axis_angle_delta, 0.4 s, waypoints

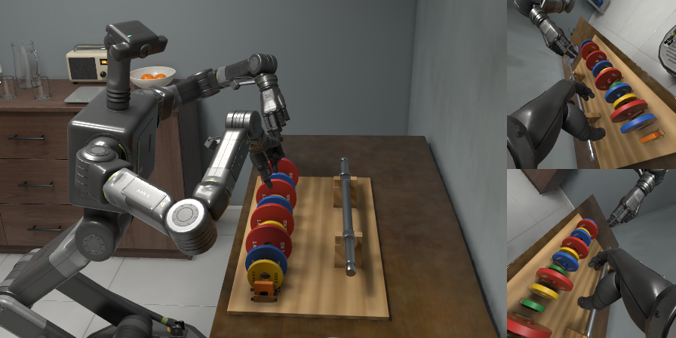R 460 -44 217, 34 0 -94, -1 100 0, 69, tips 15 4 124, 24 86 126, 6 90 125, -10 40 66, -21 39 60. L 456 260 219, 34 1 -94, -1 100 0, 69, tips 15 -4 124, 24 -86 126, 6 -90 125, -10 -40 67, -21 -39 60. Base. Camera 615 -1563 951, -12 90 -42, 99 11 -3

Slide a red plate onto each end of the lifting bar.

right position: 0.1 0.1 -3.0; gripper: 3.4; thumb: 0.0 1.8 0.0; index: 0.0 -1.9 0.0; middle: 0.1 -2.0 0.0; ring: -0.1 0.0 0.0; little: 0.0 0.0 0.0
left position: 0.1 0.1 -3.0; rotation: -0.64 0.77 -0.01 0.5; gripper: 3.4; thumb: 0.0 -1.8 0.0; index: 0.0 1.9 0.0; middle: 0.0 2.0 0.0; ring: -0.1 0.0 0.0; little: 0.0 0.0 0.0
base: 0.0 0.0 0.0
